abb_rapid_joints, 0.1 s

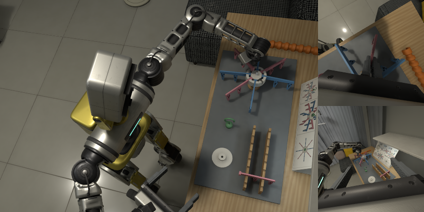R joints 71 49 -18 115 -64 74 -12, 374 -117 512, 23 93 -29, 97 -21 10, 110. L joints 88 88 -99 89 -101 99 152, 293 572 127, -34 19 -92, 49 87 0, 5. Torso joints 465. Base. Camera 543 -226 1443, -33 28 -90, 85 50 -16
T_ROB_R: MoveAbsJ [70.5,48.9,-18.0,114.8,-64.4,74.0,-12.1], vmax, fine, tool0;
T_ROB_R: g_MoveTo 110.0;
T_ROB_L: MoveAbsJ [88.2,87.6,-99.3,89.1,-100.6,99.5,152.2], vmax, fine, tool0;
T_ROB_L: g_MoveTo 4.8;
Set_torso [464.6];
Set_base [0.0,0.0,0.0];

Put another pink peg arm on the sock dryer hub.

T_ROB_L: MoveAbsJ [87.8,87.5,-99.5,88.9,-100.6,98.9,152.3], vmax, fine, tool0;
T_ROB_L: g_MoveTo 0.0;
